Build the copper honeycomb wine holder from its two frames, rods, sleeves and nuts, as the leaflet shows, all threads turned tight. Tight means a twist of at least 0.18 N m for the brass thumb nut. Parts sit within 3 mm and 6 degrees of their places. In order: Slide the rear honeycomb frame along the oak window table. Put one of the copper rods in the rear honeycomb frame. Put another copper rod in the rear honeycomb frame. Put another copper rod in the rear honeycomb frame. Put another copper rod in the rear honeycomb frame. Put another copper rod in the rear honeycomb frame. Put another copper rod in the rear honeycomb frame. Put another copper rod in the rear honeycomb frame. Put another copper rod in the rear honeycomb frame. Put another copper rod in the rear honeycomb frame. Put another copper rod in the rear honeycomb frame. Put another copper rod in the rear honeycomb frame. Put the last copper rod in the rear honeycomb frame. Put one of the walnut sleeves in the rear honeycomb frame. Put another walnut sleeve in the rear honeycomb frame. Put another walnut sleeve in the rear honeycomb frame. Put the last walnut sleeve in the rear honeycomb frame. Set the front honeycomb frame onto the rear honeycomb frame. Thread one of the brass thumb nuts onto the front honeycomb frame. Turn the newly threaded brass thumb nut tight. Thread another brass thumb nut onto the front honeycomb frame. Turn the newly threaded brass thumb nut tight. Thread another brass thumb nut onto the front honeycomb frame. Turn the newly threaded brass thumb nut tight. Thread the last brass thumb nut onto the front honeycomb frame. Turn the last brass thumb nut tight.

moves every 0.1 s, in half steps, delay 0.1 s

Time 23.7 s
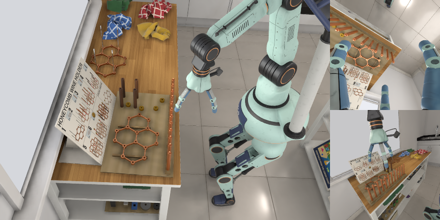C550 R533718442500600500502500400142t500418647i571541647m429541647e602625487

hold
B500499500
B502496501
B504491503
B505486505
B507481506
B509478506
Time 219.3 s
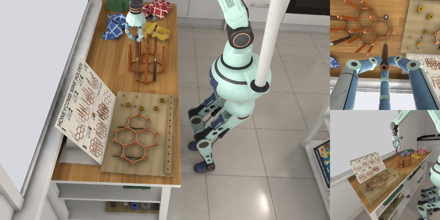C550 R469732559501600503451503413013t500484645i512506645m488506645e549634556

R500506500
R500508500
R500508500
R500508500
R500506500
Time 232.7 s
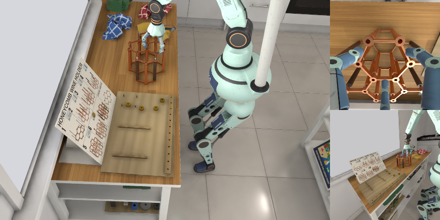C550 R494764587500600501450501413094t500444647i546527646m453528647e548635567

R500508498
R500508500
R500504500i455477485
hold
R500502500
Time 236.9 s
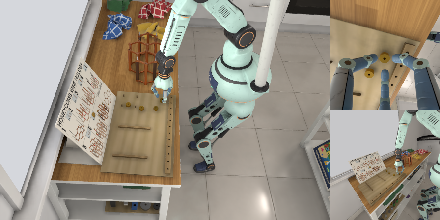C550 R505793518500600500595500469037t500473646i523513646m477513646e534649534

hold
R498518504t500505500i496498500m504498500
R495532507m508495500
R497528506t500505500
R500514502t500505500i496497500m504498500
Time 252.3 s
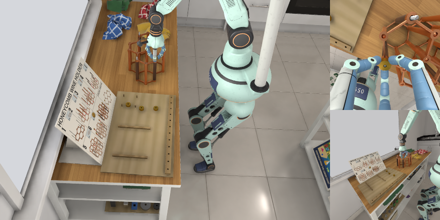C550 R493762560500600500522500598020t500482645i515508645m483509646e550633557

R502498500500606500500
R502498500502606500500
R502498500502604498500
R502500498500596500500
R502498498500560500500
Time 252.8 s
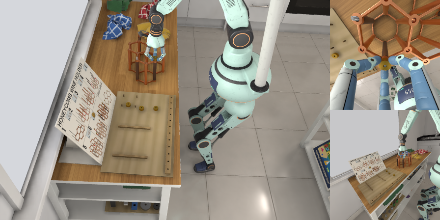C550 R493762561500600501593499535020t500482645i515509645m483509646e550633557

R502498498500522500500
hold
Ri489497495m511494494
R500500500500500500500
hold
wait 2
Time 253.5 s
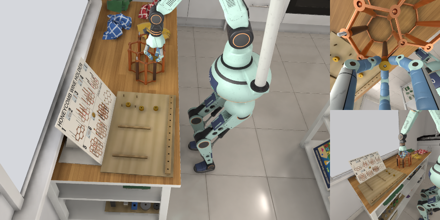C550 R493762561500600501598500517020t500483645i515509645m483509646e550633557

R500498498500494500500t500505498i491498496m509494495
R500498498500488500500t500502499i496499498m504498498
R500498498500478500500t500499500i501500500m499500500
R502498498500464500500t500497500i502501500m498502500
R502500498500434500500t500497500i503501500m498502500
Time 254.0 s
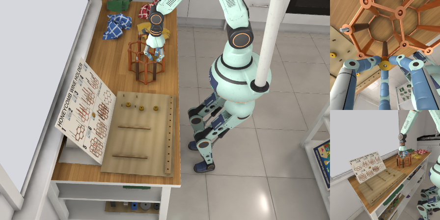C550 R493762560500600501594500534024t500481646i516510646m482509646e551633557

R500500500500408500500m498502500
R498500500500396500500
R500500500500394498500
R500500500500392498500t500499500i501501500
R500500500498394500500t500498501i502502501
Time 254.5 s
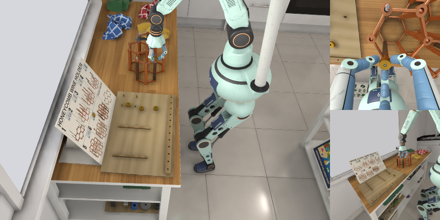C550 R493762560501600501528499596028t500479645i518510646m480511646e550633557

R500500500498392500500t500498501
R500500500500392500500t500498501i502501501m499501501
R500500500500394500500
R500500500500394500500
R500500502500392500500t500499500
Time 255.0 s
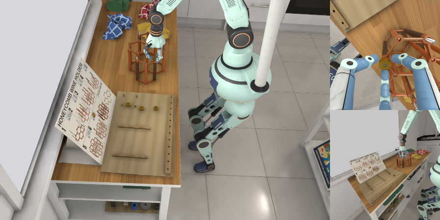C550 R493762560500600500433500574032t500476647i520512647m479512647e550633557

R500500500500394498500
R500500500500396498500
R500500500498394500500
R500500500498392500500
R500500500500392500500
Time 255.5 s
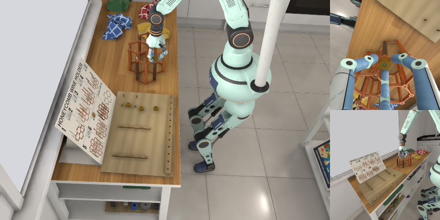C550 R494762560500600500401500484033t500475647i521512647m479512647e550633557

R500500500500392500500
R500500500500392500500
R500500500500394500500
R500500500500394500500
R500500500500394500500
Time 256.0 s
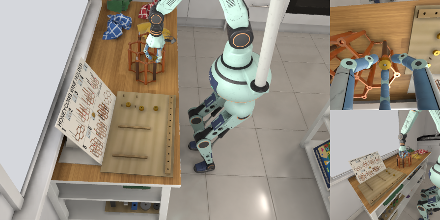C550 R494762560500600500461500408033t500475647i521512647m479512647e550633557

R500500500500392500500
R500500500500394500500
R500500500500394500500
R500500500500394500500
R500500500500392500500
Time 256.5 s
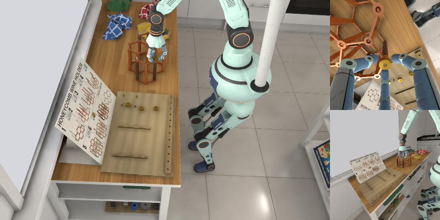C550 R493762560500600500557500418033t500475647i521512647m479512647e550633557

R500500500500392500500
R500500500500400500500
R500500500500438500500
R500500500500478500500
hold
